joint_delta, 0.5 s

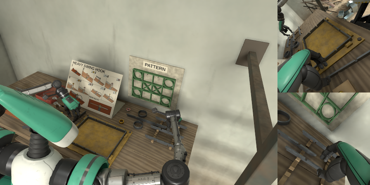R joints -23 105 43 93 85 -55 27, 615 -451 57, 0 0 -100, 99 -15 0, 27, tips 15 26 125, 23 68 125, 7 68 125, -10 41 66, -21 39 59. L joints 116 54 -89 97 127 -78 -63, 515 141 54, -1 0 -100, 24 97 0, 28, tips 15 -26 124, 23 -69 125, 7 -69 125, -10 -40 66, -22 -39 60. Torso joints 100. Base. Camera -197 -429 851, 80 18 -57, 26 -96 6

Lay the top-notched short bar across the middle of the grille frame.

R484487480519468531530480t500510500i501490500m499490500r500500500l500500500 L500500500500500500500499t499500500i500500500m500500500r500500499l500500500
